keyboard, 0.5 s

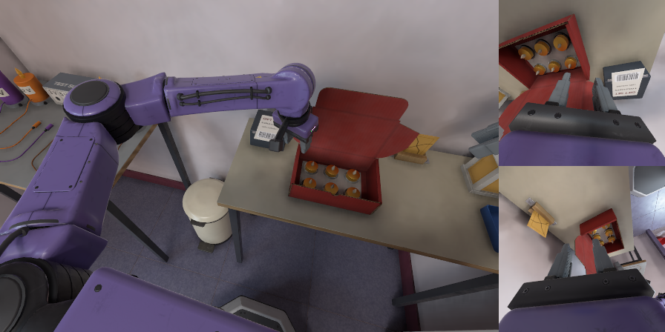R 494 372 331, -34 91 25, -57 1 -82, 40. L 128 465 418, 23 95 20, -74 4 67, 43. Base. Camera 620, 0 81 59, 100 0 0

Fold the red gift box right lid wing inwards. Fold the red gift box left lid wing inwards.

L> a32 r27 w33 i1 e21 l3 x1
